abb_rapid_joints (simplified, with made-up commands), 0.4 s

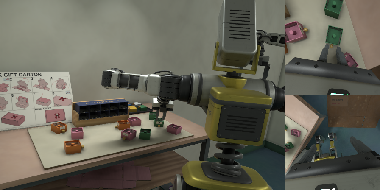R joints 148 45 -116 107 -49 96 -125, 353 -197 342, 0 0 -100, 0 -100 0, 110. L joints 83 64 -95 130 -124 77 -103, 410 233 72, 40 4 -91, 9 -100 0, 25. Torso joints 368. Base. Camera -832 280 490, 97 5 -23, 7 -99 9
T_ROB_R: MoveAbsJ [147.7,45.4,-116.3,107.2,-48.5,96.4,-125.1], v10, fine, tool0;
T_ROB_R: g_MoveTo 110.0;
T_ROB_L: MoveAbsJ [82.6,63.8,-95.2,130.3,-123.5,76.9,-103.3], v10, fine, tool0;
T_ROB_L: g_MoveTo 25.3;
Set_torso [368.0];
Set_base [0.0,0.0,0.0];

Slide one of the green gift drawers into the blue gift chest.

T_ROB_L: MoveAbsJ [82.0,63.8,-95.5,130.0,-124.5,76.3,-103.2], v10, fine, tool0;
